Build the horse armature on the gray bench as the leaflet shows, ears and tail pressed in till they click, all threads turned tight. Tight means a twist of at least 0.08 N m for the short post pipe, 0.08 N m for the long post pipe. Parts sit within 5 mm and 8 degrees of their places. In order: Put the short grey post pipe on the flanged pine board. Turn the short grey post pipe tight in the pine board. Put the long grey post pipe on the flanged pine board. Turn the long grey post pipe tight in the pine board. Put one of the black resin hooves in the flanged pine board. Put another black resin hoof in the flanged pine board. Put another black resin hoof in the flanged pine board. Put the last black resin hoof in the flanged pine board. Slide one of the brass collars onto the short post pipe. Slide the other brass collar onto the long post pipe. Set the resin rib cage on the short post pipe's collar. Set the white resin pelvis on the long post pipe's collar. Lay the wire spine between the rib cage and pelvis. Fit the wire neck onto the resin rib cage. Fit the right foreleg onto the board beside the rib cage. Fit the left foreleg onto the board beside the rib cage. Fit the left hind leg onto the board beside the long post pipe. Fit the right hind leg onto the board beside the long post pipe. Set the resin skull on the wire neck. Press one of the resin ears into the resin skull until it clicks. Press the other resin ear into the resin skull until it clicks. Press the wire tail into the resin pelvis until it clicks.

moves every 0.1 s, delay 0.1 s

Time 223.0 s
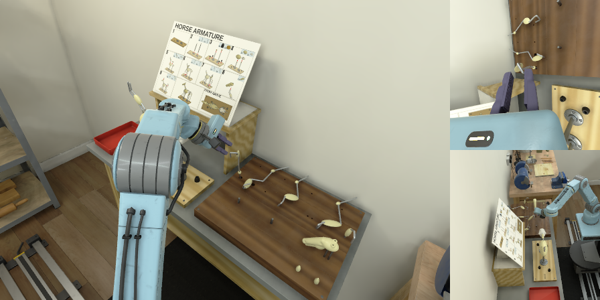C537 R508624411578561510464558427020e474568329

R502504503494482491500
R508508504496488495500
R512508504498494498500
R509506503
hold
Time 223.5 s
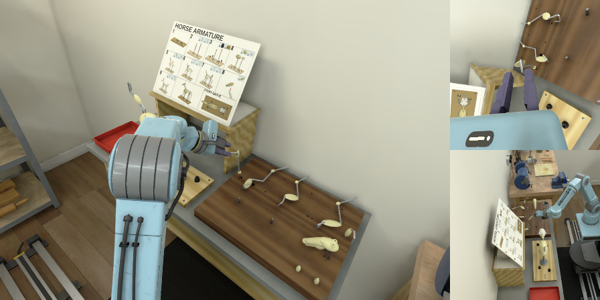C537 R511626413581552528495554416020e475566325

hold
hold
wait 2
R506502502500500499497
R511505504501500498491
R513506505
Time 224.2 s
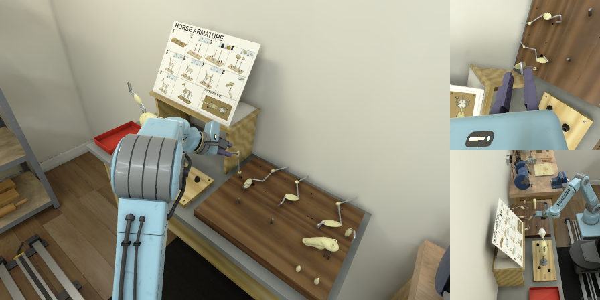C537 R513627414581551528496554416015e476567327

R510504505
R506501503
hold
hold
R499500500500500500489
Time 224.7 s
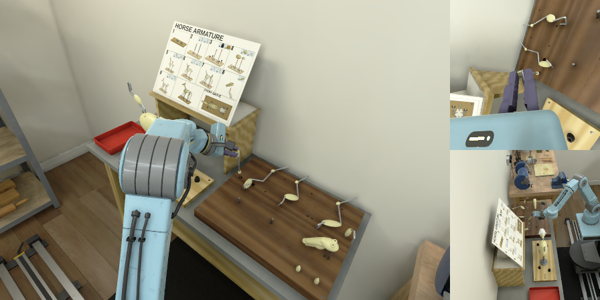C537 R516629415582550529496555416011e477568328

hold
hold
hold
hold
hold
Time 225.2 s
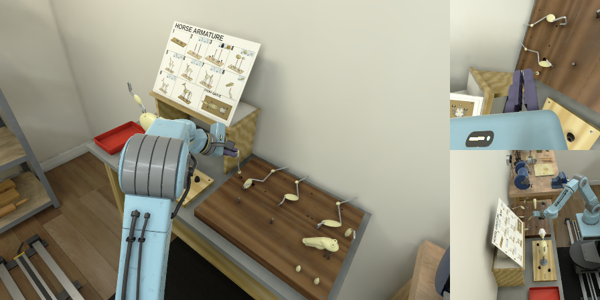C537 R516629415582550529496555417004e477568328

hold
hold
R499492498
R498483495
R496475492
R495473493
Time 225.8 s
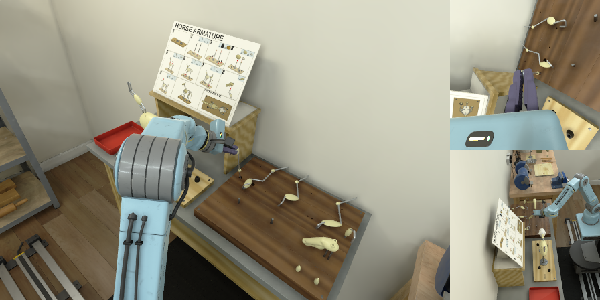C537 R515622413582550529496555416004e476566324

R493477496499499500500
R491483501498497500500
R485489511496493500500
R477493521494489500500
R468495532492485501500
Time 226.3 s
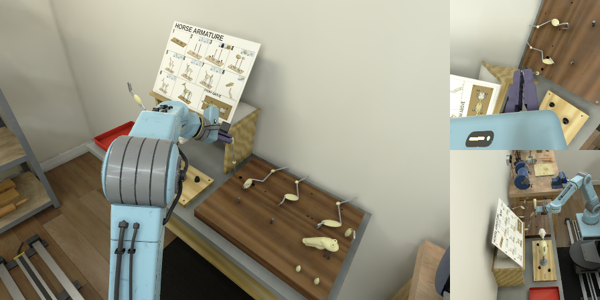C537 R510614415580551532502551414004e474564321

R460494539490481501500
R456494542490479501500
R454494543490478501500
R455495543491479501500
R454496543493480501500
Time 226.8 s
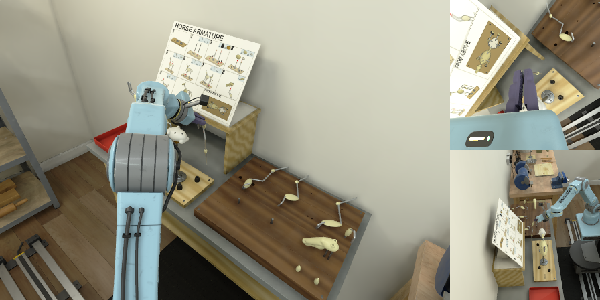C537 R486611436564560548534534412004e471570331

R454497543495480500500e494523530
R455498542496481500500
R455500543497481501500
R455501542498482501500
R461500536499484501500
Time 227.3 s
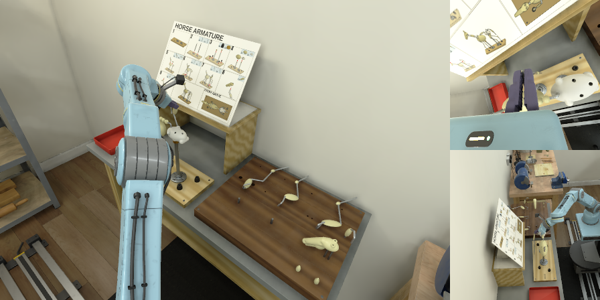C537 R460610458544565561563526427004e465583348

R466501530500487500500
R473503519501490500500
R477508509500493500500
R483509499500496500500
R485510493
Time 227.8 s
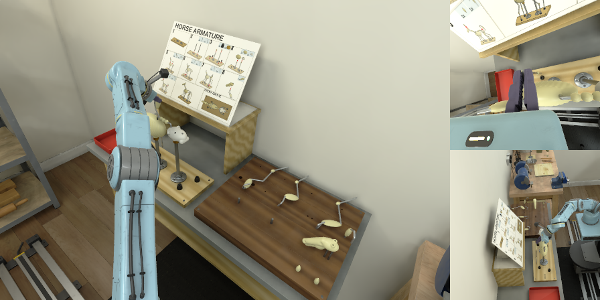C537 R443613468531566568576526441004e455597358

R492507493
R497503497500500501500
R500501500
hold
hold
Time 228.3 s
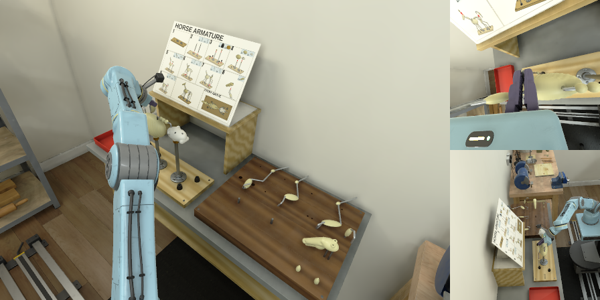C537 R441614466530566568576526441004e455594357

R500502500499500500500
R500504501
R500505501499500500500
R500505501
R500505500
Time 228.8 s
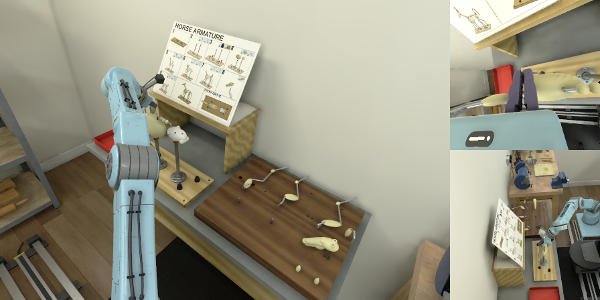C537 R441616466530567567576526441004e455595357

R500506500
R501505500
R501504500500501501500
R501504500500503501500
R500505500500503500500
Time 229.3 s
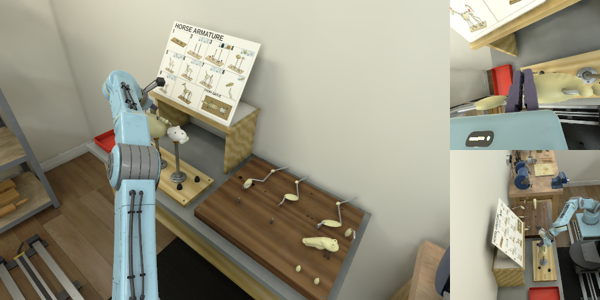C537 R441619466530568567575526440004e456595357

R500505500500502500500
R500505499
R500504500500501500500
R500500500500500500500
hold
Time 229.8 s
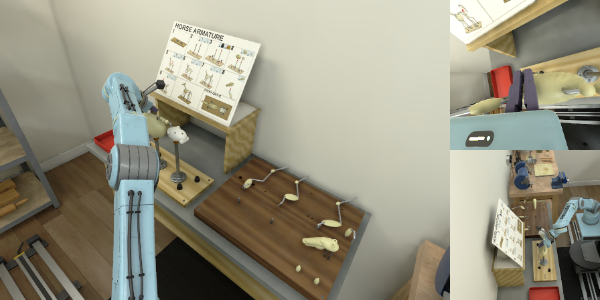C537 R441620466532568566574526437004e455595357

hold
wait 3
R500500500500500500510
R500500500499500500500
hold
hold
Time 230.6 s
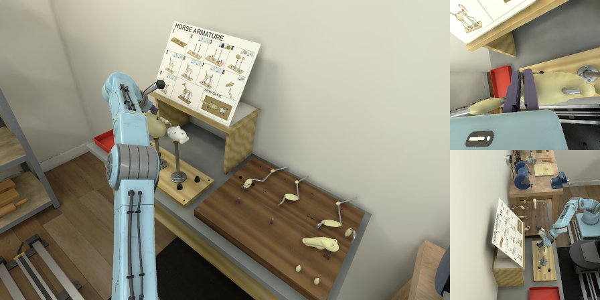C537 R441620466532568566574526437016e455596358

hold
R499498497
R498494492
R498490488
R499487485500501500500
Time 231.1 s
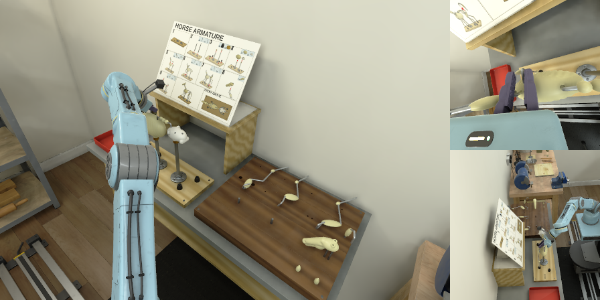C537 R441620464532568566574526437016e455594356

R507488484
R519489483500502499500
R532490479499503499500
R541489474498504499500
R548488470498505499500
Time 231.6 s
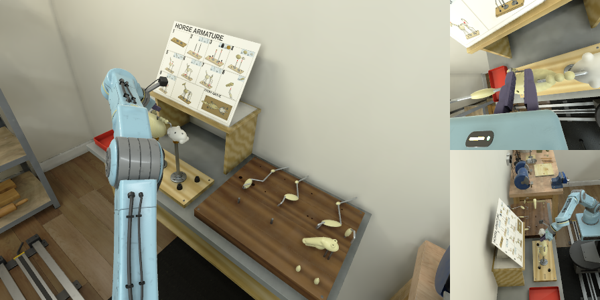C537 R451613454535568564572524435016e464580345

R550491468498505499500
R549498469499505499500
R549505470499505498500
R547516471498504498500
R542526473498504499500e517490480
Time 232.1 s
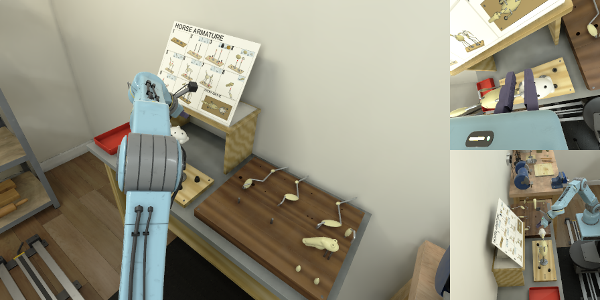C537 R476611440542568560567521428016e474570331

R538536475498504499500
R536543478499503499500
R532545480499503499500
R531546480499503499503
R531547480499503499500
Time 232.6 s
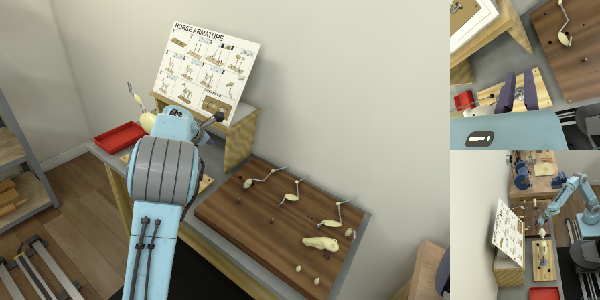C537 R499633427548569555562517424016e482567325

R531546480499503499500
R531547480498503499500
R529546481498503499500e515510512
R527541485e516512512
R524535491500502500500
